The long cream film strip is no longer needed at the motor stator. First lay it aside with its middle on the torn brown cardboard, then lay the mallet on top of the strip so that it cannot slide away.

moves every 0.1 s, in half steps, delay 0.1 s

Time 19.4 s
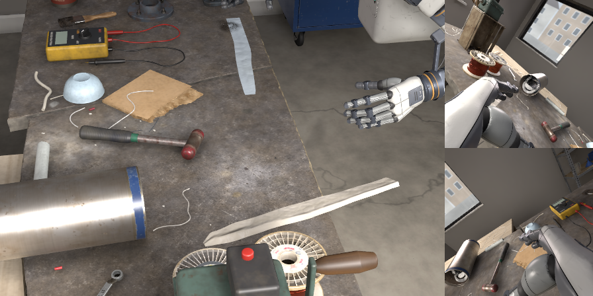C537 R515692662469531410405496532096t515488623i521606624m504606625r487607622l472604602e554711756 L570704570409527530534512593096t515512623i521394624m504394625r487393622l472396602e662713630

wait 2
Li501500500r500511501l500502501
Li502500500m501500500r500542494l502524507
Lm502500500r502564467l506554496
Li502500500r503552448l507562468
Lr502525456l504538454
Ll502512462
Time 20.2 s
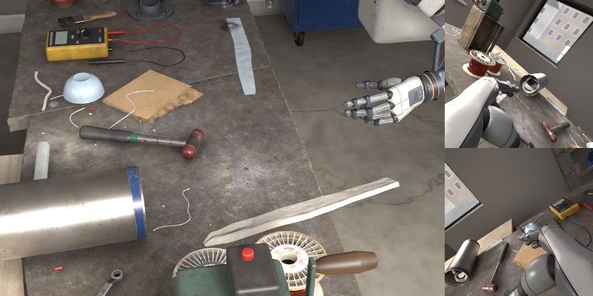C537 R515692662469531410405496532096t515488623i521606624m504606625r487607622l472604602e554711756 L570704570409527530534512593096t515512623i523395624m506394625r490460581l478458587e662713630

Lr500500495l500500484
Lt500499500m500501500r500499495l501500494
R499498502 L499502497502498496500l500500498
R497496505 L497502492506496492500i500502501
R492492512 L496506485513494487500t500498501m500502500e515476470
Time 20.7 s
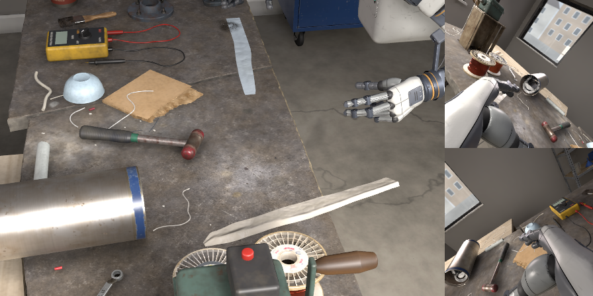C537 R515692662469531410405496532096t515488623i521606624m504606625r487607622l472604602e554711756 L570705570409528530534511594096t515511623i524395624m506394625r490460567l479461560e662713630

R488488519 L496510476520492478500t500497501i500503501m500501500e507482459
R487486522 L495510470522490473500t500494502e495492451
R487484522 L494510468523488471500t500489502i500504501m500503500r500500498l501499499e485500445
R485484521 L494512468523488471500t500497500i500504500m500505500r500500499l501500500e477506444
R485486521 L494512468523488471500t500499499i500504500m500505500e475502438
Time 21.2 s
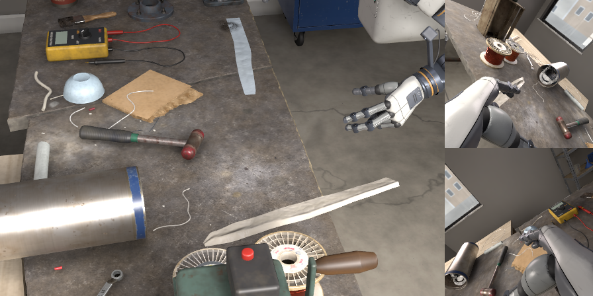C537 R512689666469531410405496532096t515488623i521606624m504606625r487607622l472604602e554707761 L569707564413541529526489596093t515505625i524399626m506396625r490460566l479461559e663709618

R487486522 L494514468523488471500t500501499i500503499m500505500r500500501e474496436
R487486522 L493514470522488473500t500496500i500501500e472490435
R487484522 L493514470522490473500t500485501i500506501m500507500r500499498l500499498e476478437
R484484523 L493514470522490473500t500494500i500503500m500503500r500500499l500499500
R485486521 L493516470522490473500t500488500i500508500m500507500r500500498l500499498
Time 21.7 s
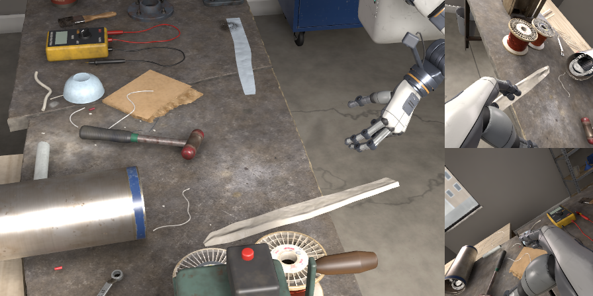C537 R508684673469531410405496531096t515488623i521606624m504606625r487607622l472604602e556701769 L568712554424557531508461592075t515495625i524406626m506405625r490460565l479461559e655705598

R484486523 L493518470522488473500t500503499i500501499m501503500r500500501l500500501e464476442
R486484524 L493518470521488472500t500502500i500503500m501504500e458480446
R487484522 L494518468520490474500t500502500i500500499
R487486522 L494522468521490475500t500497500i500501500m500501500
R487486522 L493524470521490475500t500487499i500504500m500505499r500500499l500500499
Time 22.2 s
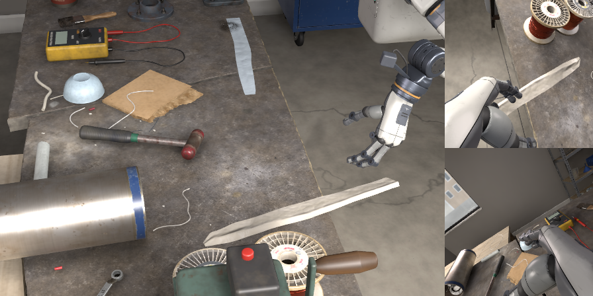C537 R504680679469531410405496531096t515488623i521606624m504606625r487607622l472604602e558697773 L566717547435567536489445583069t515495625i524410625m507410625r490460566l479461559e647699586

R485486521 L491526469519492476500t500499500i500503500m500502500r500500501l500501500
R485484521 L491530469519492476500t500489499i500509500m500508499r500500499l501500499
R487484522 L493536470517490479500t500504500i500503500m500502501r500500501l501500501
R487486522 L495542470514492480500i500501500
R488488519 L496546476509494487500l500500501
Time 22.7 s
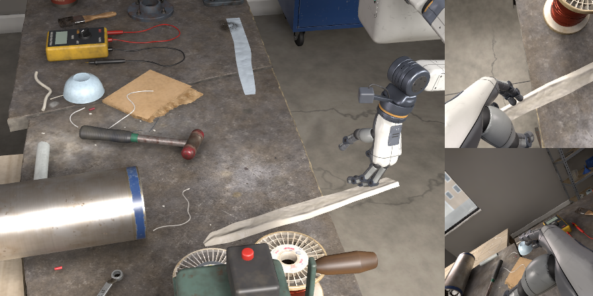C537 R500676685469531410405496531096t515488623i521606624m504606625r487607622l472604602e561691779 L565727538448573545467435568054t515486624i524417625m507416625r490460566l479461559e634687574

R492492512 L497542483
R496496507 L498532490501500498500
R498498504
hold
hold
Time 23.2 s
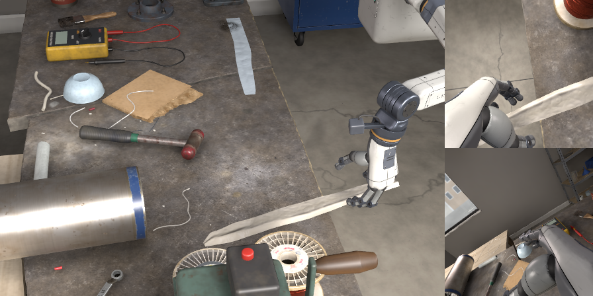C537 R499674688469531410405496531096t515488623i521606624m504606625r487607622l472604602e562689780 L564734535451574546463434566060t515491624i524416625m507415626r490460566l479461560e632686573

hold
hold
Le496518504
Le488532505
Le487538509
Le485536508
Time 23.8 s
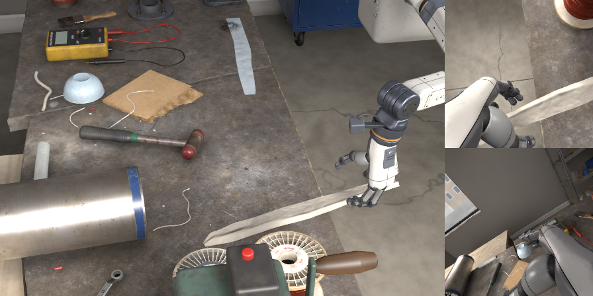C537 R499674688469531410405496531096t515488623i521606624m504606625r487607622l472604602e562689780 L564734535451574546463434566060t515491624i524416625m507415626r490460566l479461560e631689573

L500500500e482536509
Le479536510
L501500498e477536511
Le474534512
Le471534513
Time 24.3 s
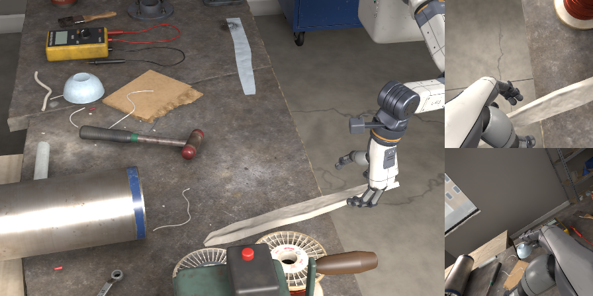C537 R499674688469531410405496531096t515488623i521606624m504606625r487607622l472604602e562689780 L564734535451574546463434566060t515491624i524416625m507415626r490460566l479461560e626699576

Le471532514
hold
hold
L500500500
hold
hold
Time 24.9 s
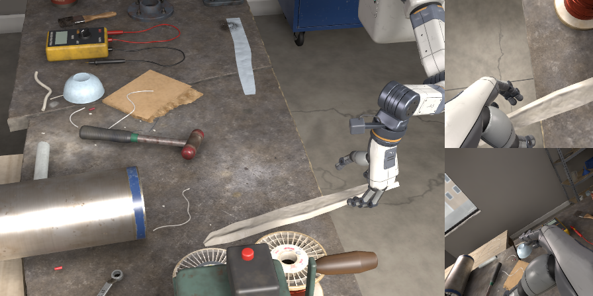C537 R499674688469531410405496531096t515488623i521606624m504606625r487607622l472604602e562689780 L564734535451574546463434566060t515491624i524416625m507415626r490460566l479461560e620705578

L499508502500498500500
L499520502
L498536504e513506506
L498548504t500499500m500501500e513506506
L495546506t500494500i500503500m500503499r500500499l500500499
L488540510i500505500m500505500l501500500
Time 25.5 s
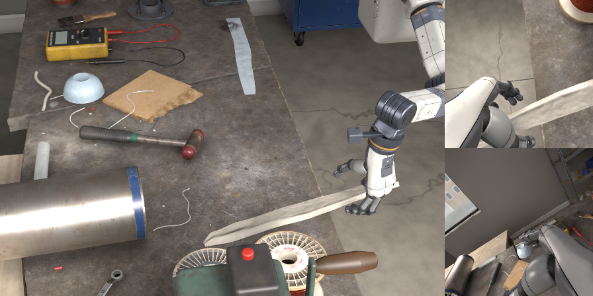C537 R499674688469531410405496531096t515488623i521606624m504606625r487607622l472604602e562689780 L564743535451574546463434566059t515490624i524416625m507416626r490460566l479461560e622707580

L484534514t500495500i500505500m500505500l501500500
L484526514t500496500i500505500m500505500
L489514508t500496500i500505500m500505500
Li500505500m500505500
L500500500t500496500i500505500m500505500
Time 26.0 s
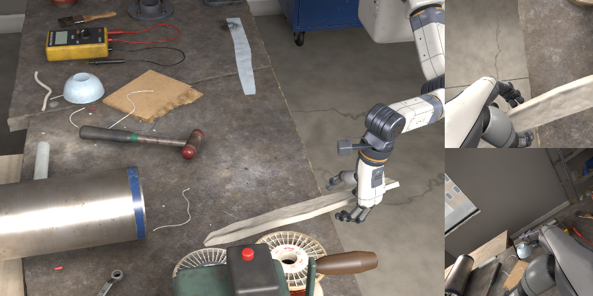C537 R499674688469531410405496531096t515488623i521606624m504606625r487607622l472604602e562689780 L561749538451574546463434566045t515483624i524423625m507423625r490460566l479461559e621710582

Lt500496500i500505500m500505500
Lt500496500i500505500m500505500
Lt500496500i500505500m500505500
Lt500496500i500505500m500505500
Lt500496500i500505500m500505500
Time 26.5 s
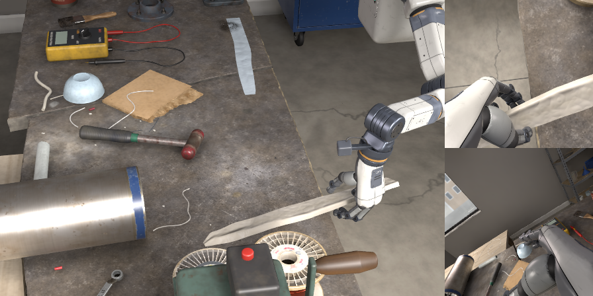C537 R499674688469531410405496531096t515488623i521606624m504606625r487607622l472604602e562689780 L561749538451574546463434566031t515477624i524431625m507431625r490460566l479461559e621710582

Lt500496500i500505500m500505500
Lt500495500i500505500m500505500
Lt500495500i500505500m500505500
Lt499495500i500505500m500505500
Lt499495500i500505500m500505500
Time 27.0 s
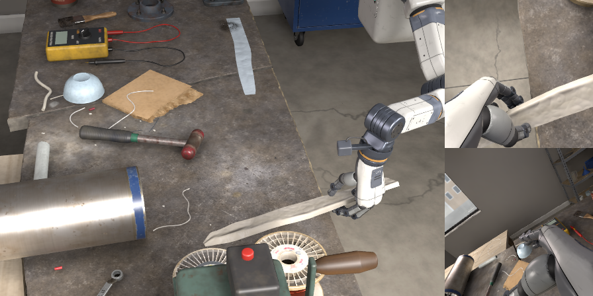C537 R499674688469531410405496531096t515488623i521606624m504606625r487607622l472604602e562689780 L561749538451574546463434566018t516471624i524438625m507438625r490460566l479461559e621710582

Lt500495500i500505500m500505500
Lt500495500i500506500m500506500
Lt500495500i500506500m500506500
Lt500494500i500506500m500506500
L500496500498500499500t500494500i500507499m500506500
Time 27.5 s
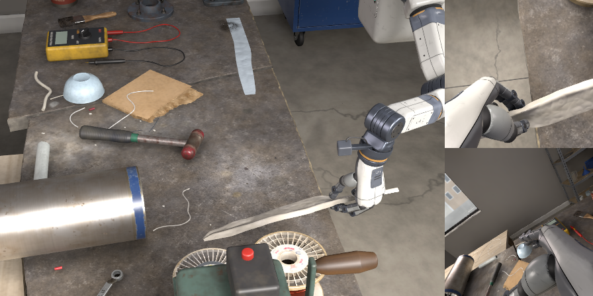C537 R499674688469531410405496531096t515488623i521606624m504606625r487607622l472604602e562689780 L561749538451574546463434566003t515465625i524447626m507448626r490460566l479461559e621710582

L501484503494498504500t500493499m500505499
L499468506487494507500t500491499
L498448513480494513500t500493498i499502499
L495436520477496515500t501489497i498504499m499505498r500500499l500500499
L491434527477500515500t501485495i497507497m498508496r500500497l500500497
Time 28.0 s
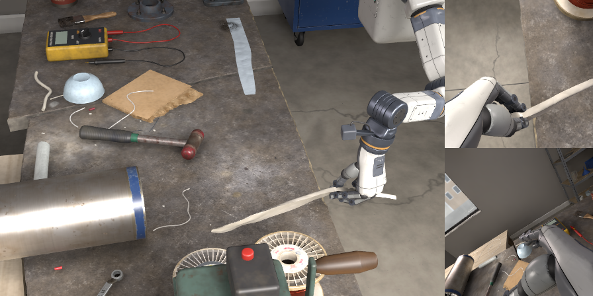C537 R499674688469531410405496531096t515488623i521606624m504606625r487607622l472604602e562689780 L560741540444575535465440572000t515462626i525450626m507450626r490460566l479461559e626713585

L483438534480508513500t502484494
L473448545487518509500m499508496r500500497l501500497
L461460556490528506500r500500497l501500498e498494495
L448474564494530504500t502485495l501499498
L438486565497530501500r500500497l500500498
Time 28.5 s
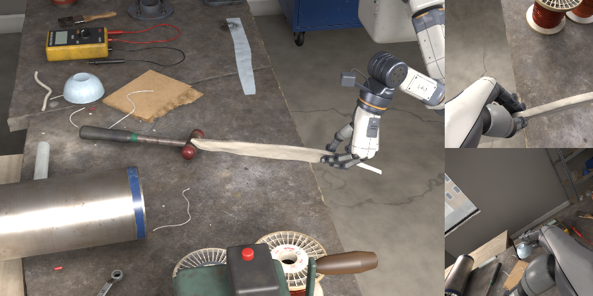C537 R499674688469531410405496531096t515488623i521606624m504606625r487607622l472604602e562689780 L553727551442575533481449584000t514461625i524451625m507452626r490460561l479461555e626713586

L429496567500530500500l500500498
L425500570500528500500r500499497l500500498
L422502571500526500500l500499498
L421502570500528500500
L421504570502528501500r499499498l500499499
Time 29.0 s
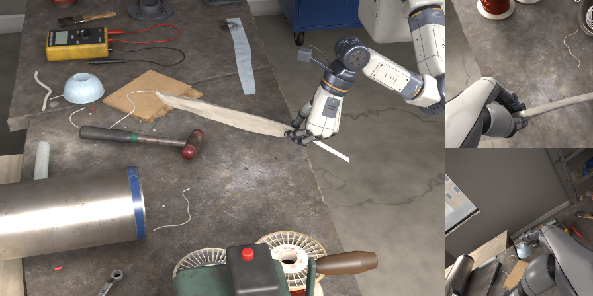C537 R499674688469531410405496532096t515488623i521606624m504606625r487607622l472604602e562689780 L536726569452575545501450586000t514461625i524451625m507452626r490459558l479460553e618711582

L422504571502528501500l500499499
L423502569500526500500r500499499
L420502572500528500500r500498499
L421504570500528500500
L422504571499526502500
